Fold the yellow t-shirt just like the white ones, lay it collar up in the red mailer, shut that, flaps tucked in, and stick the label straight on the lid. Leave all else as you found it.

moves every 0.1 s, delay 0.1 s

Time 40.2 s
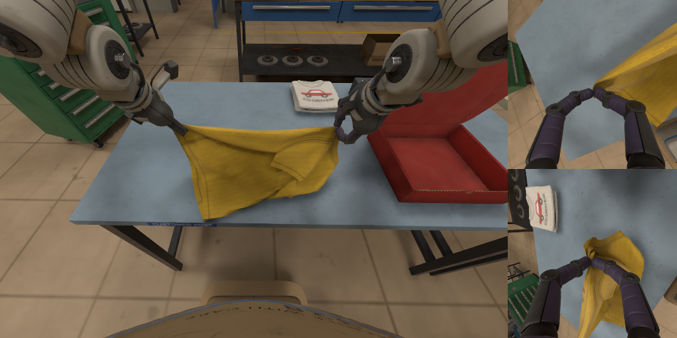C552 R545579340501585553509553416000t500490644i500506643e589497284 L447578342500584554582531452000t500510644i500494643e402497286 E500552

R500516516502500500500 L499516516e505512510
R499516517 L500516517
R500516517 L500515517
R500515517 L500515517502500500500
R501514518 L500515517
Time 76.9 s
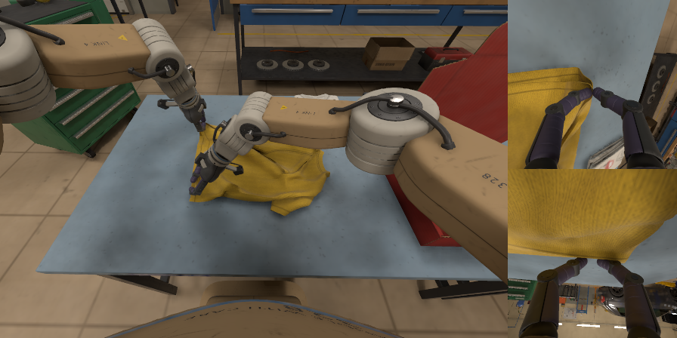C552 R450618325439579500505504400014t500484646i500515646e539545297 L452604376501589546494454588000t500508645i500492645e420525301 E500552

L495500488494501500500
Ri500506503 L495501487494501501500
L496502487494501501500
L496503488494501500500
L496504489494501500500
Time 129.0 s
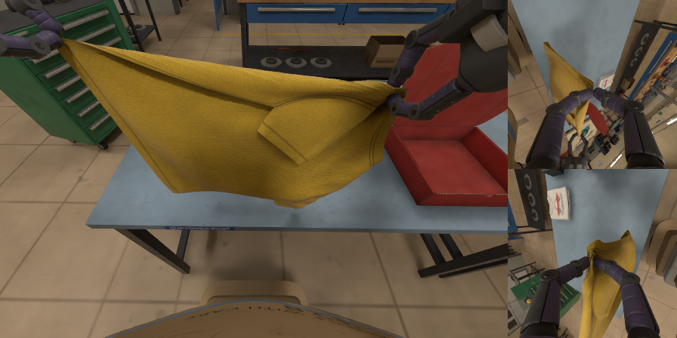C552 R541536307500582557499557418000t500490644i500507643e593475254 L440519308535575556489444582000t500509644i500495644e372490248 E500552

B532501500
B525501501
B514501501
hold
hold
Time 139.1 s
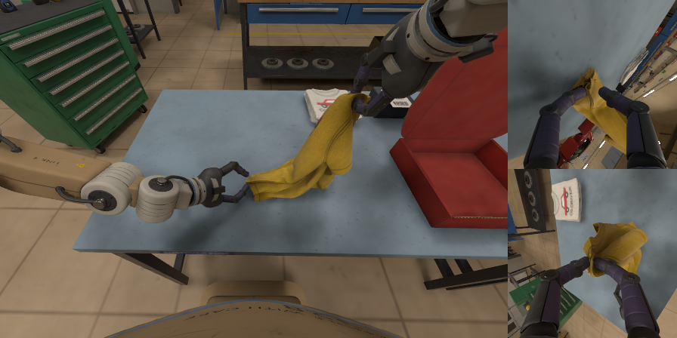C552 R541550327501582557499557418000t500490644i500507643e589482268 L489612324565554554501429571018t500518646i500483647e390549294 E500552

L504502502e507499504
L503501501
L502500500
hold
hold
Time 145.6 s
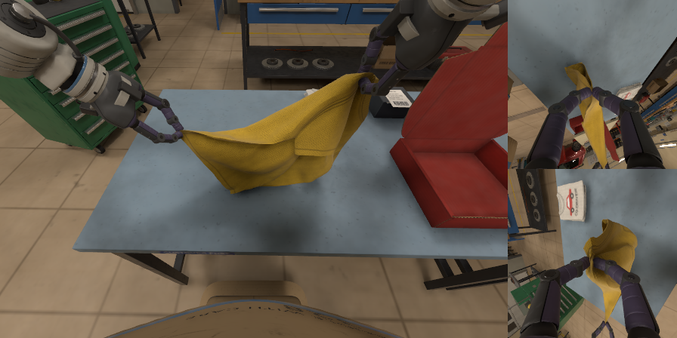C552 R541540328501582557499557418000t500490644i500507643e588478263 L451565328544585528496471596000t500507647i500492648e378500272 E500552

R500494498 L489470499497498502500
R500494496 L490470497502499500500
R500493494 L490468495505499499500
R501493492 L491468493505499499500
R501494490 L493469491505499500500
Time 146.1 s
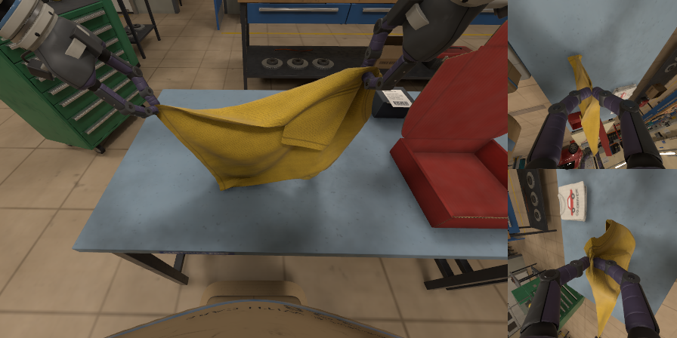C552 R541538327500582557499557418000t500490644i500507643e588477261 L445550327543585530494469595000t500507647i500492648e376495264 E500552

R501495489 L494469490505499500500
R501494488 L496469488505499499500
R501494487 L497470487505499499500
R500494485 L498469486504499500500e497499493
R500494484 L498469485504499500500e498499495
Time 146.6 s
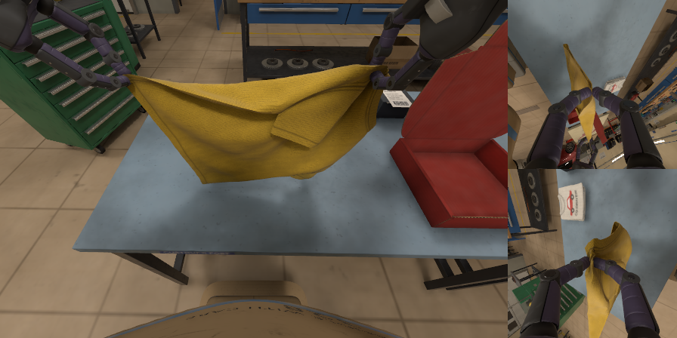C552 R541535321500582558499558418000t500490644i500507643e590476257 L442534322544581539492461592000t500507647i500492648e373493257 E500552

R501494484 L499471485504499499500
R501495484 L500471484504499499500
R501495484 L502473484504500500500
R501495483 L502475484504500500500
R501495484e501497489 L502482484504499499500
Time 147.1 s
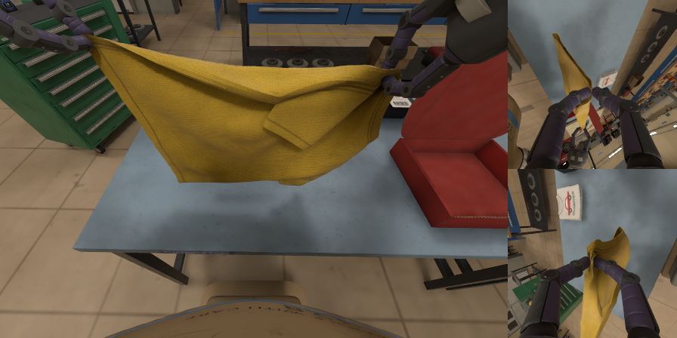C552 R541533313500582558499558418000t500490644i500507643e591474253 L442519314544577546490454588000t500507647i500492648e373490251 E500552

R500495484 L501489484503499499500
R500496484 L500493484503500500500
R501496485 L500495485503500500500
R501496486 L500496486503499499500
R501496487 L500496487503499499500
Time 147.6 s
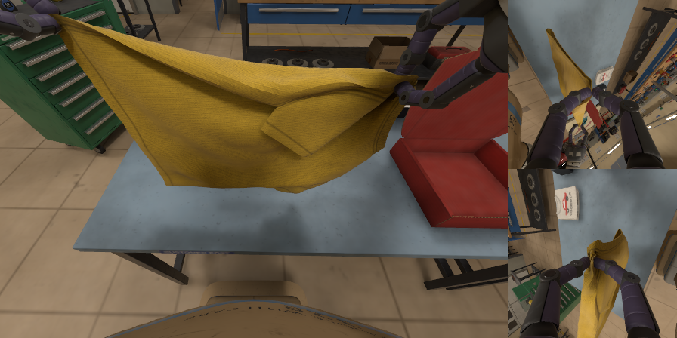C552 R541531305500582558499558418000t500490644i500507643e592473247 L441514306545573551488448585000t500507647i500492648e370491246 E500552

R500496487 L500496488503500500500
R500496488 L500497489502500500500e497503499
R501498493 L501498492e498502502
L501499497
hold
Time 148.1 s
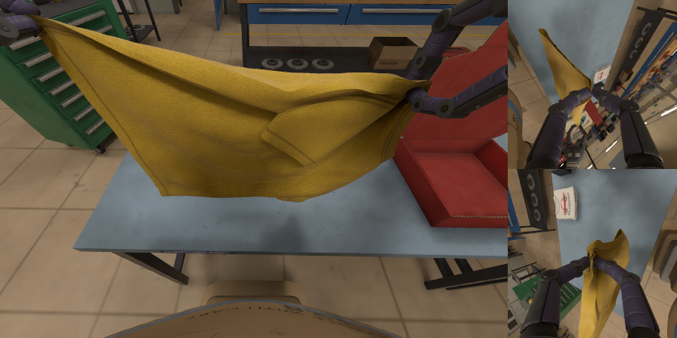C552 R541530300500582558499558418000t500490644i500507643e593473245 L441513302545571554487445583000t500507647i500492648e368493245 E500552

hold
hold
hold
L501497498
L502497498
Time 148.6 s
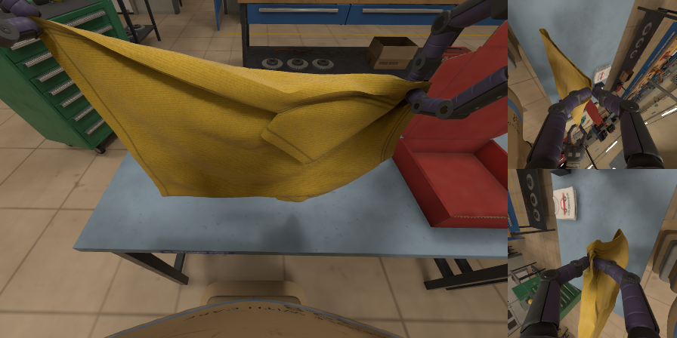C552 R541530300501582557499557418000t500490644i500507643e593473245 L441513302545571554487445583000t500507647i500492648e368493244 E500552

hold
hold
hold
hold
hold
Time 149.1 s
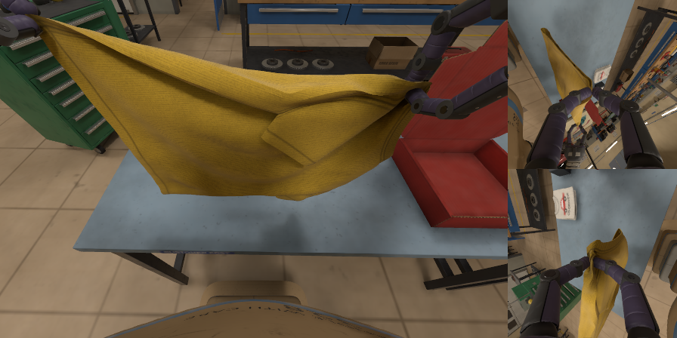C552 R541530300501582557499557418000t500490644i500507643e593473245 L441513302545571554487445583000t500507647i500492648e368493244 E500552

hold
hold
hold
hold
hold
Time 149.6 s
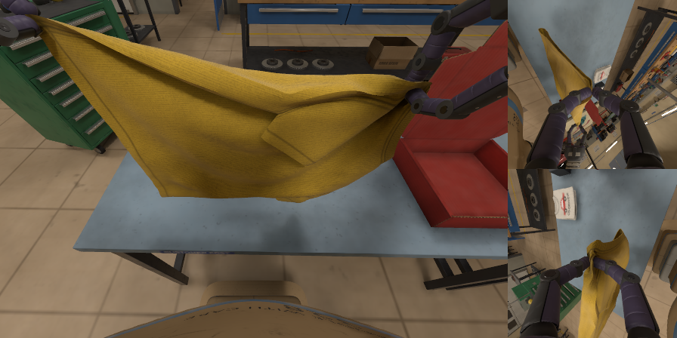C552 R541530300501582557499557418000t500490644i500507643e593473245 L441513302545571554487445583000t500507647i500492648e368493244 E500552

hold
hold
hold
R501503498 L501503499
R501508498 L501508499
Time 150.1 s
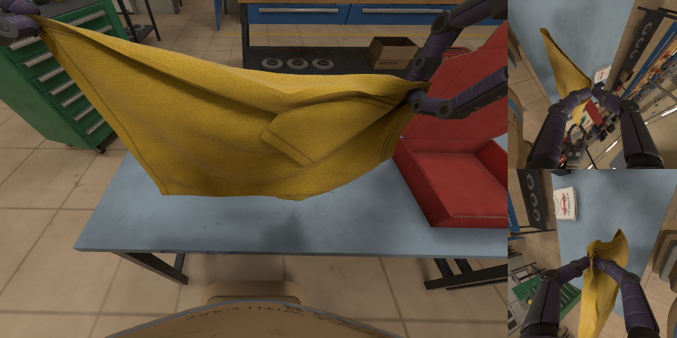C552 R541531300501582557499557418000t500490644i500507643e593473245 L441514302545571554487445583000t500507647i500492648e368493245 E500552

R500511499499500500500 L500511499499500500500
R500512500 L500512499
R501513501498500500500 L500513500499500500500
R501513501 L500513500499500500500
R501513501499500500500 L501512501499501500500
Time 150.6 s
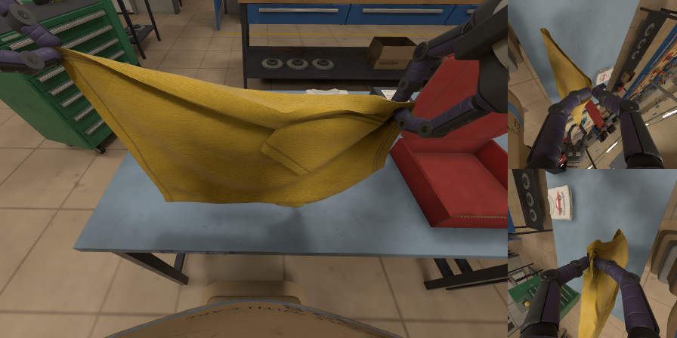C552 R541539301501583555499555417000t500490644i500507643e593474250 L441522302545572553487447584000t500507647i500492648e366497246 E500552

R501512501 L501511501499501500500
R501510503 L500510503499500501500
R501509504 L500509505e500505510
R501509508 L501509508500500501500
R501509511 L501508511500500501500
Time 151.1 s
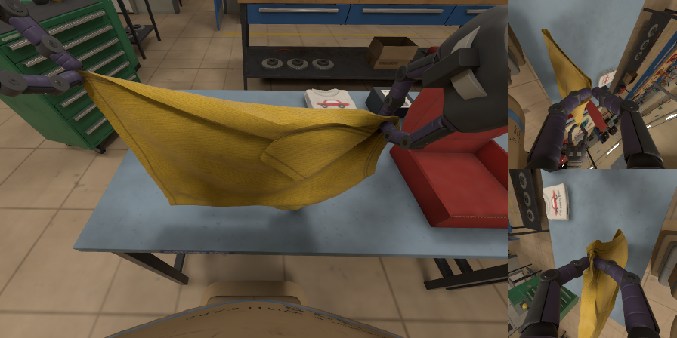C552 R541544304501584555499555416000t500490644i500507643e592475254 L441527305545573551488448585000t500507647i500492648e365499250 E500552

R501508513 L501507512
R501506514 L501507514500499501500
R501505515500500501500 L501505515
R501504516 L501504516
R501503516 L501503516501500501500
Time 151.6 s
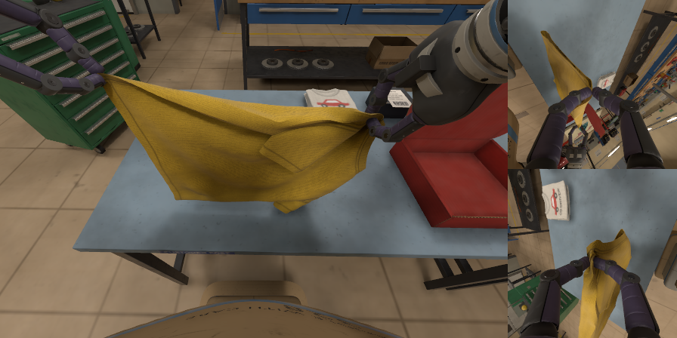C552 R541548312500584554499554416000t500490644i500507643e591478261 L441531314543574551488448585000t500507647i500492648e367500255 E500552

R501502515 L501501515
R501501513 L501500513
R501500511 L501500511
R501499506 L501499506
hold
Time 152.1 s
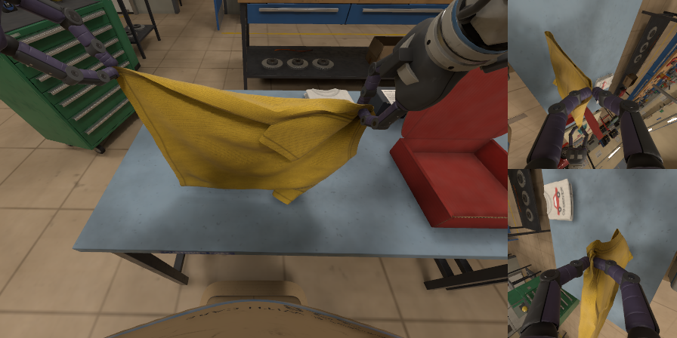C552 R541549319500584554499554416000t500490644i500507643e591480265 L441532321543574551489448585000t500507647i500492648e368499258 E500552

hold
hold
R500499499
R500501501 L501500501
R501504504 L501504504500500501500
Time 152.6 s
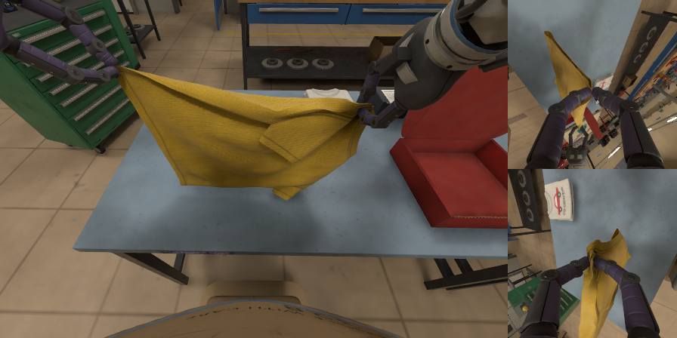C552 R541550320500584555499555416000t500490644i500507643e591480265 L441533321543574552489448584000t500507647i500492648e369500258 E500552

R501506507 L501507507
R501508509e496503507 L501507509
R501509510501500500500 L501508510501499501500
R501508510 L500509510
R501509510 L501510510
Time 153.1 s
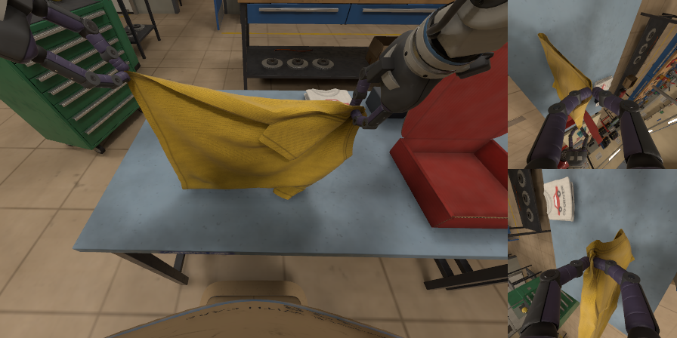C552 R541555326500584555499555416000t500490644i500507643e589482269 L441538327541575552489447584000t500507647i500492648e369501262 E500552

R501511511 L501510511
R500511512 L501511512e504502507
R500511513501500500500 L501512512500500501500
R501512513 L501512513501500501500
R501513513 L501512513501499501500
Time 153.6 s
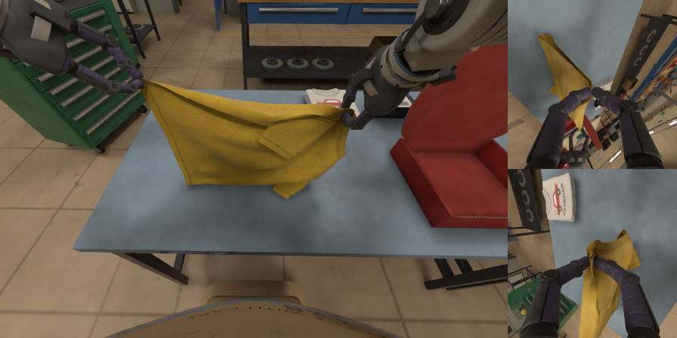C552 R541562333500583555499555417000t500490644i500507643e588487275 L442545334540575553489447584000t500507647i500492648e371503266 E500552

R501513514 L501513514501499501500
R501513515501500500500 L501513515
R501514515 L501514515
R501515515501500500500 L500515516501499501500
R500514516 L500514516
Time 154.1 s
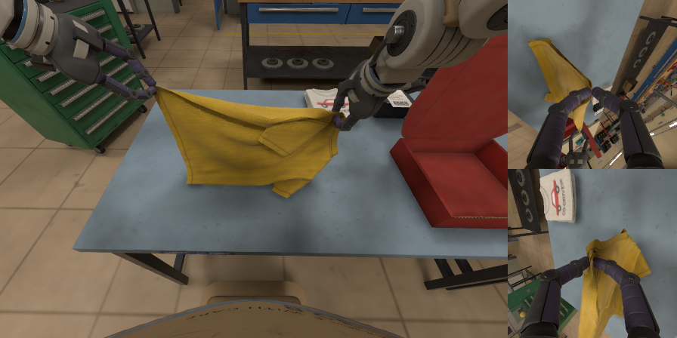C552 R541570342501583556499556417000t500490644i500507643e586493282 L442554344538575553489446584000t500507647i500492648e373506271 E500552

R500514516 L501514516501500501500
R501515516 L501515516
R501516517502500500500 L501516516501499501500
R501516517e494512510 L501516517501499501500
R501515517 L501515517501500501500
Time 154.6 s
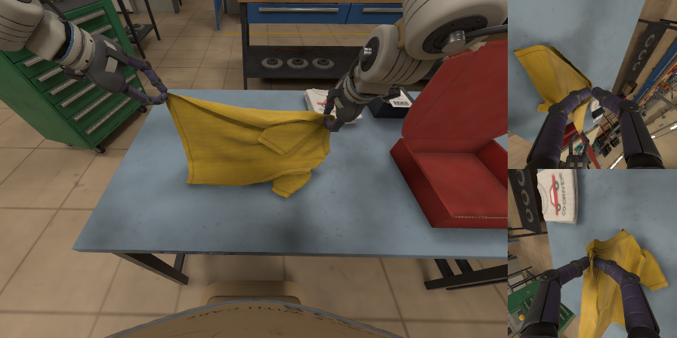C552 R541579351501583556499556417000t500490644i500507643e584499288 L442562352537576554490445583000t500507647i500492648e376510277 E500552

R501515517 L501515517
R500516517 L501515517501499501500
R501516517 L501516517e511504512
R501515517 L501516517501499501500e511505512
R500515517 L501515517
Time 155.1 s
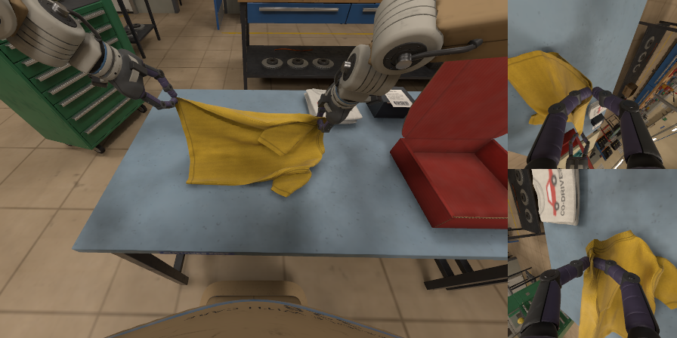C552 R541588361501583556499556417000t500490644i500507643e581507293 L442572362535576555490445583000t500507647i500492648e381513283 E500552

R501515516502500500500 L501515516501500501500
R501515516 L500514516501500501500
R500515516 L501514516501499501500
R500514516e494521508 L501514516501499501500
R501514515e496521507 L501515515
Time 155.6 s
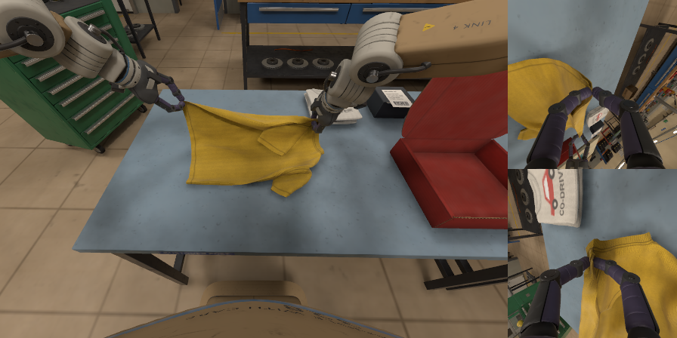C552 R541597371501582557499557418000t500490644i500507643e577515297 L442581372533576555491444582000t500507647i500492648e386518289 E500552

R501514514501500501500e494520507 L501514515501500501500
R500513514 L501513515
R500512514 L501512514501499501500
R501511514501500500500 L500512513
R501511513e491521505 L501511512
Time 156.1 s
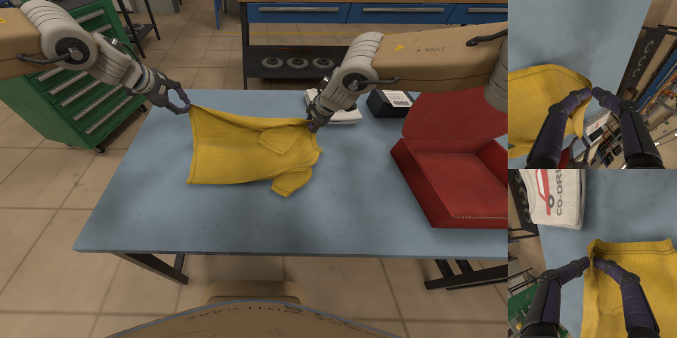C552 R541605379500582558499558418000t500490644i500507643e573524300 L442589381532576556491444582000t500507647i500492648e393523294 E500552

R501511512 L501511512501500501500
R501511511501500500500 L501510512
R500510510 L501510510501499501500
R500509510 L500509509
R501508509501500500500 L500508509
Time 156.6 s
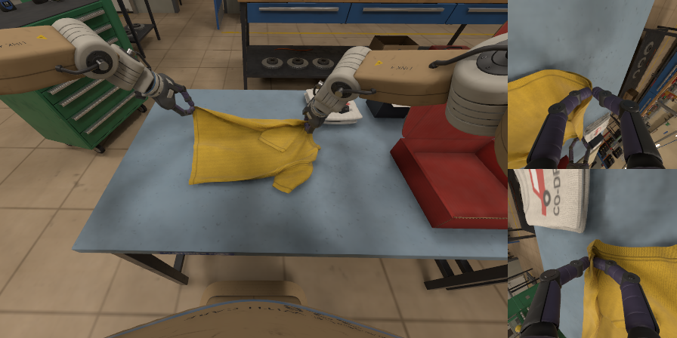C552 R541611386501581558499558419000t500490644i500507643e568533301 L443595388531576557492443582000t500507647i500492648e399528297 E500552

R501507509 L501508509
R501507507 L500507508501500501500
R500505505 L501505506
R501502501
R500499499501500500500
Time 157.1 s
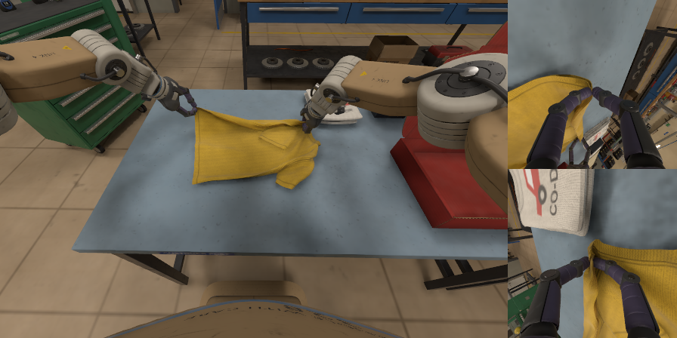C552 R541615390501581559499559419000t500490644i500507643e563538302 L443599392530576557492442581000t500507647i500492648e404532299 E500552

hold
hold
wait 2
R502498497 L499499498
R502498496
hold
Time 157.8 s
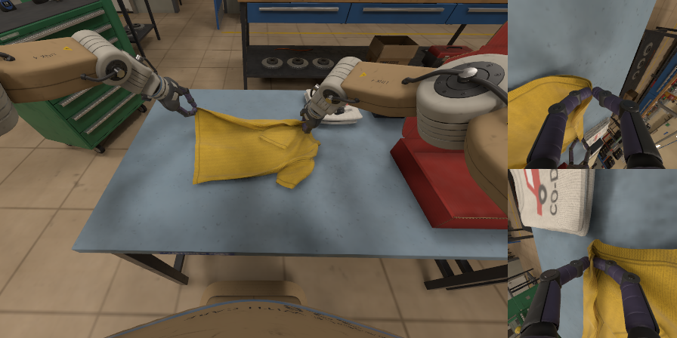C552 R541615390501581559499559419000t500490644i500507643e563538302 L442599392530576557492442581000t500507647i500492648e404532299 E500552

hold
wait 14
R500499499501500500500 L500501500500499500500
R500498501502499499500 L500503501501498500500
R500498502502499499500 L500505501502498500500
R500498502503499499500 L500506502502498500500
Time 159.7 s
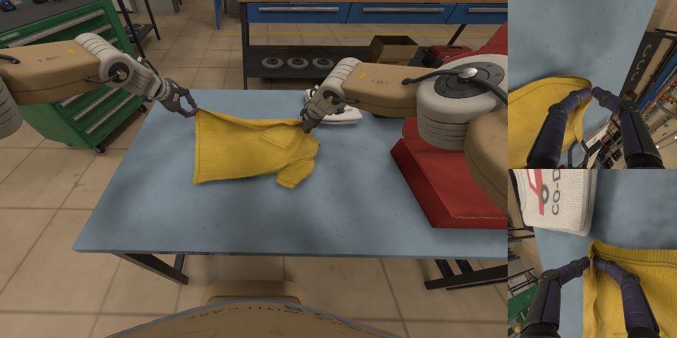C552 R541615391501580561500561420000t500490644i500507643e563538302 L442601393529576559490441580000t500507647i500492648e404533299 E500552

R500499502503499499500 L500506503502498500500
R501499503503499499500 L500506503503498501500
R500498503504498499500 L500508503503498500500
R500497503504498499500e499509500 L500508503503498500500
R500498503503499499500 L500506503502498500500
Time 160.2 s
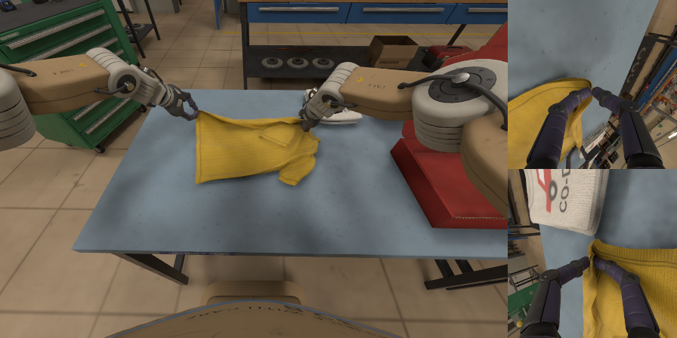C552 R541615395501576566504565425000t500490644i500507643e563540302 L442607396526573563487438577000t500507647i500492648e406538300 E500552

R500499502503499499500 L500506503502498500500
R500498501503499499500 L499505502502498500500
R501497501503499499500 L500503500502498500500
L500498498500499500500
L500493495498499500500
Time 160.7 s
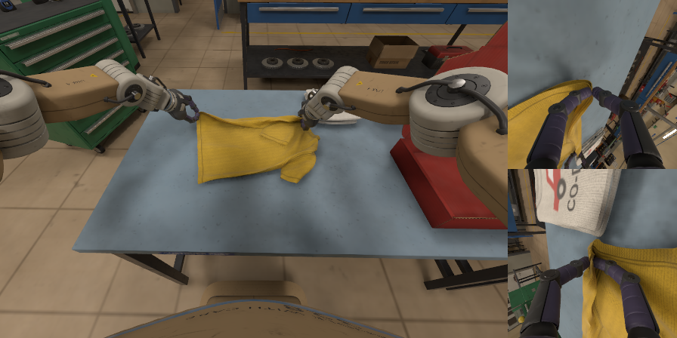C552 R540615396501573568506568427000t500490644i500507643e563541302 L441609398525572565485436576000t500507647i500492648e407540300 E500552

L501490493497500500500
L501491492496500500500
L501491491496500500500
L501490491496500500500
L500491490495499499500
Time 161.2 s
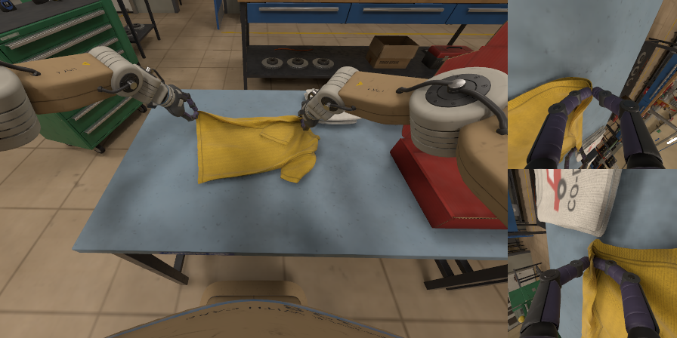C552 R540615396501573568506568427000t500490644i500507643e563541302 L442604394525576560485442580000t500507647i500492648e407536300 E500552

L501493490495499499500
L501495489495500500500
L501497489494500500500
L501499488494499501500
L501500487494499501500
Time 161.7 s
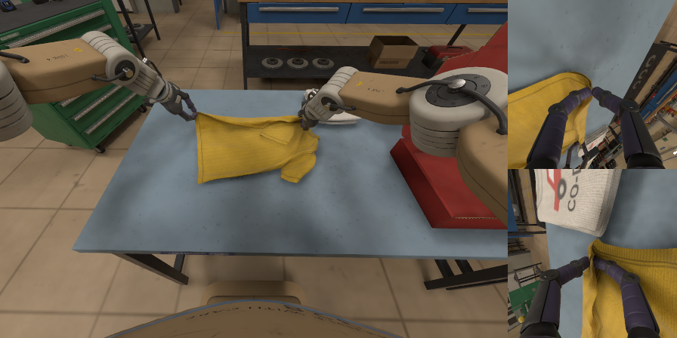C552 R540615396501573568506568427000t500490644i500507643e563541302 L442603389524581553483450585000t500507647i500492648e407532300 E500552

L501501487494499501500
L502503486494500502500
L502504486494500502500
L501504487494499501500
L501504488494499501500
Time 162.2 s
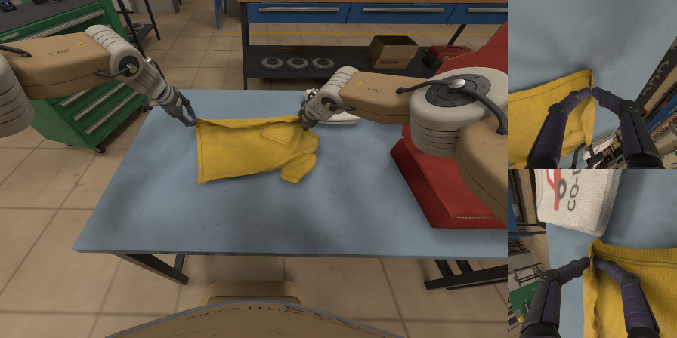C552 R540615396501573568506568427000t500490644i500507643e563541302 L443606383522587544483459590000t500507647i500492648e409531301 E500552

L502504488494500502500
L502504489494500502500
L501505490494500501500
L501506490495500501500
L501506491495500501500
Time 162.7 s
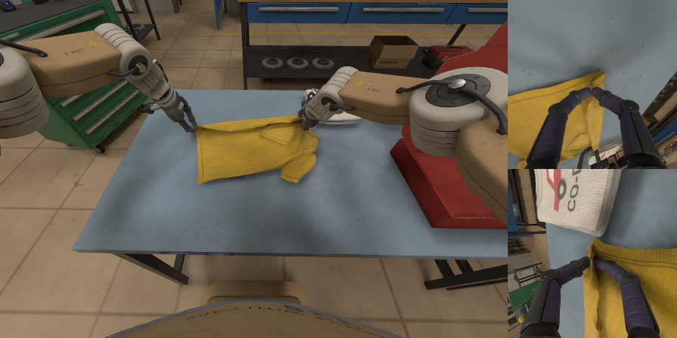C552 R540615396501573568506568427000t500490644i500507643e563541302 L443609378520592534484469594000t500507647i500492648e414532301 E500552

L501506491495500501500
L501506491495500502500
L501506492496501501500
L501505493497501501500
L501505493497500501500
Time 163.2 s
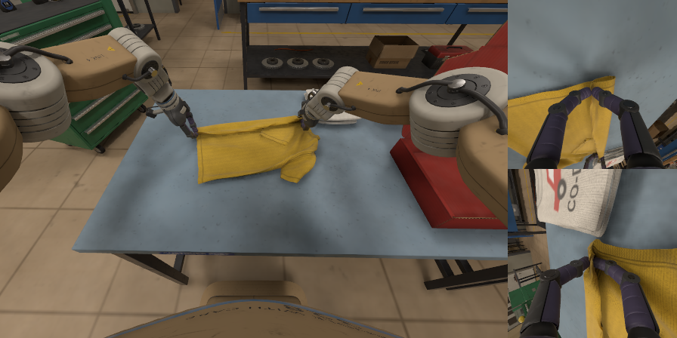C552 R540615396501573568506568427000t500490644i500507643e563541302 L444613376518595526486476596000t500507647i500492648e421535302 E500552

L501504493497500501500
L500502494
hold
hold
hold
hold
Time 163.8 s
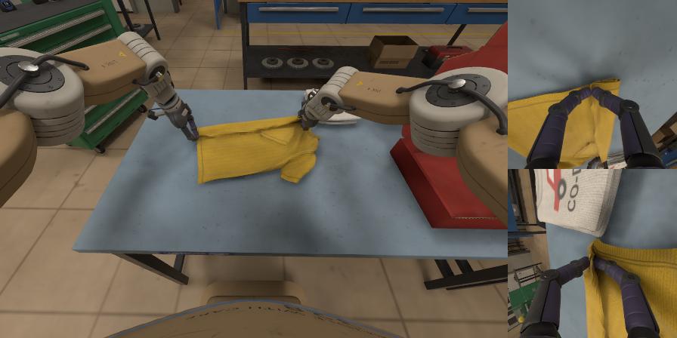C552 R540615396501573568506568427000t500490644i500507643e563541302 L444615375517596524486479597000t500507647i500492648e424536302 E500552

L499498495
L499498494
hold
hold
hold
